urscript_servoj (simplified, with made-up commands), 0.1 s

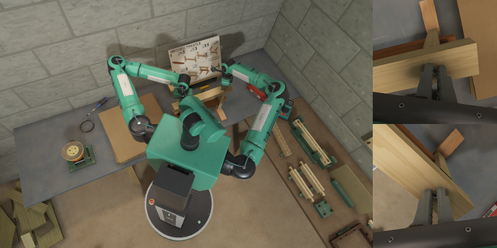R joints 108 9 -124 76 116 -66 134, 665 -26 272, 0 -1 -100, 98 20 0, 8. L joints 94 48 -101 127 -92 82 -79, 447 179 272, 0 0 -100, -38 92 0, 8. Torso joints 717. Base. Camera -337 -91 1527, 45 13 -88, 37 -93 5
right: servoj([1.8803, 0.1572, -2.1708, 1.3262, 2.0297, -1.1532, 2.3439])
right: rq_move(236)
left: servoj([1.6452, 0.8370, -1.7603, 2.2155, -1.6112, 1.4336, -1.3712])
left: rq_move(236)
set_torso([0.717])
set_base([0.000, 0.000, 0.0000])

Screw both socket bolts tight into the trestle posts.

right: servoj([1.8788, 0.1549, -2.1698, 1.3221, 2.0304, -1.1559, 2.3426])
right: rq_move(201)
left: servoj([1.6449, 0.8392, -1.7599, 2.2144, -1.6099, 1.4330, -1.3747])
left: rq_move(213)
set_base([0.000, 0.000, -0.0003])
